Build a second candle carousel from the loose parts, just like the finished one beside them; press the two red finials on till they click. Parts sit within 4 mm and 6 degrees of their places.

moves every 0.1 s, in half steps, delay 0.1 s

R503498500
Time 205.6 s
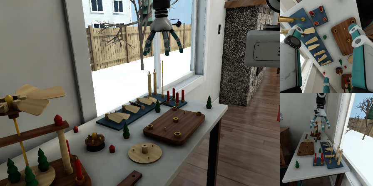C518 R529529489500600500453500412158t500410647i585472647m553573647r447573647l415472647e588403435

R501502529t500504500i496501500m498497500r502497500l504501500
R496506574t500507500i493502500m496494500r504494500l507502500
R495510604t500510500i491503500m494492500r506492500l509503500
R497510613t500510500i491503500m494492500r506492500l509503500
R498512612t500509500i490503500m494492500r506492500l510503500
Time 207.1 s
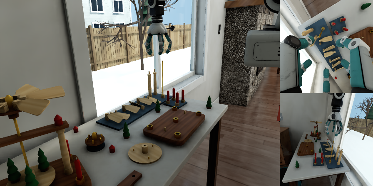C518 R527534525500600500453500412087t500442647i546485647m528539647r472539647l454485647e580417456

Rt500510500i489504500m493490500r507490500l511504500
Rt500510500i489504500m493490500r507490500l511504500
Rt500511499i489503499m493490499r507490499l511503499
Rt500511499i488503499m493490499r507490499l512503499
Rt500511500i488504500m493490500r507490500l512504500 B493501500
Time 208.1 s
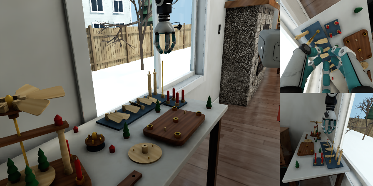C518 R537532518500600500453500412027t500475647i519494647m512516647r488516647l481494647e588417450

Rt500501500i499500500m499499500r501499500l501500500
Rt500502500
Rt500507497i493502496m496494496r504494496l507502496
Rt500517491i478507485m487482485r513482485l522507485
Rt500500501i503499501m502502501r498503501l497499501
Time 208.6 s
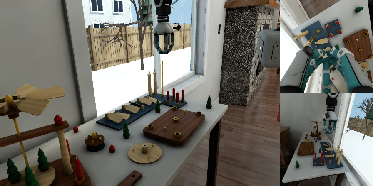C518 R535533519500600500453500412011t500484644i512496644m507510644r493510644l488496644e588417450

Rm505507504r495507504
hold
R502498499
R502500503
R502510530
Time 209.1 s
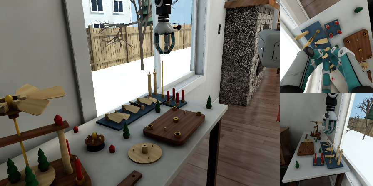C518 R535533519500600500453500412020t500482646i517494646m511514646r489514646l483494646e588417450

R500522559
R498534570
R498536563
R499522537
hold
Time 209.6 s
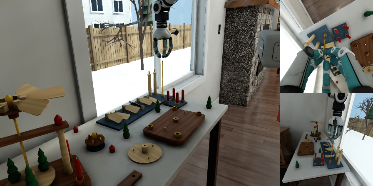C518 R534541534500600499453500412020t500482646i517494646m511515646r489515646l483494646e585428460

hold
R502498496
hold
hold
R502530499
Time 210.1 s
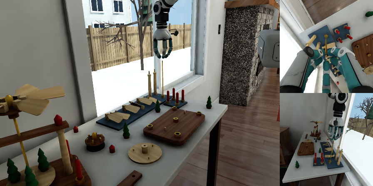C518 R534541535500600500453500412020t500482646i517494646m511515646r489515646l483494646e585429461

R502564499
R502578499
R502574499
R502574499
R502572499
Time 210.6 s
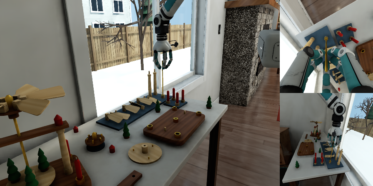C518 R534559535500600500453500412020t500482646i517494646m511515646r489515646l483494646e582436465

R502558499
R502538499
R502518499
hold
hold
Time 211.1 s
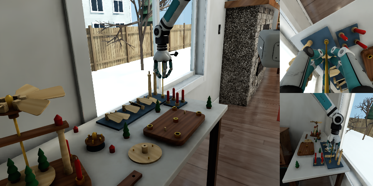C518 R534571535500600500453500412020t500482646i517494646m511515646r489515646l483494646e580444469

Rt500501500i499501500m499499500r501499500l501501500
R502500499t500505500i496502500m498497500r502497500l504502500
Rm497497500
Rt500505500i495501500m497496500r503496500l505501500
Rt500505500i495501500m497496500r503496500l505501500
Rt500505500i495501500m497496500l505501500
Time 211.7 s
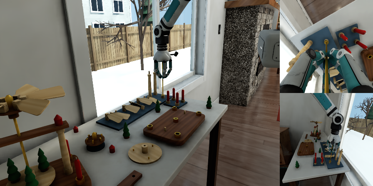C518 R534571535500600500453500412011t500487646i513496647m508511647r492511646l487496647e580444469

Rt500505500i495502500m497496500r503496500l505502500
Rt500506500i494502500m497495500r503496500l506502500
Rt500507499i492502501m496494501r504495499l508502501
Rm495493501r505493501
Rt500507496i490503494m495492495r504493496l510503494
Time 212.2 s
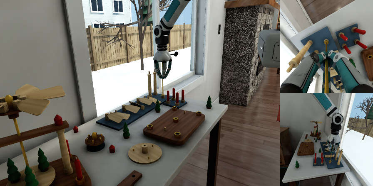C518 R534571535500600500453500412005t500490649i511497651m506509650r494509648l489497651e580444469

Rt500511493i485504488m492487488r508488490l514504489
R502496499t500513491i483506485m489484484r511484484l518506485
R502478499i484506488m490485486r511485486l517505487
R501460494i485505490m490486488
R497464485l516505489
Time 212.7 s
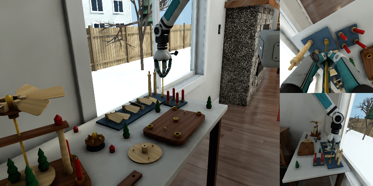C518 R534568535500600500453500412001t500493647i507497647m505508648r495508647l492498648e580443468

R494476470
R487484443
R481484415
R481482393
R486480383i486506491l516504490
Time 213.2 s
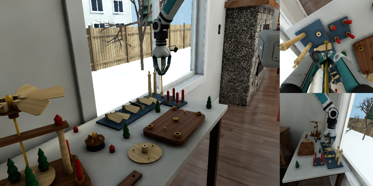C518 R531563520500600500453500412001t500493647i508497647m505508647r495508647l492498647e579434461

R498478379
R509478378
R516484378
R518494377m490487490r511484487
R516500378
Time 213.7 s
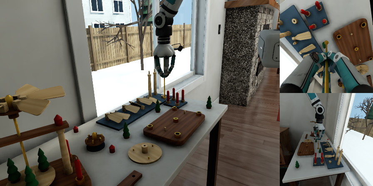C518 R532558486500600501453501412001t500493647i508498647m505508647r495508647l492498648e580418444

R518500380
R519498378
R520498383
R516500405t500513492i487506491
R512504430
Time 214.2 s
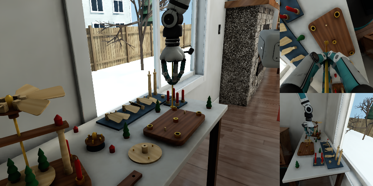C518 R537558454500600501453501412001t500493647i508498647m505508647r495508647l492498648e583409428

R507514458
R505520479
R505514494i488506492r512484486l515503490
hold
hold
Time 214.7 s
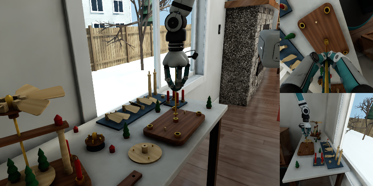C518 R538562445500600500453500412001t500493647i508498647m505508648r495508647l492498648e581409424

hold
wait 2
Rm490488490r512483485l515503491
hold
hold
R502500503
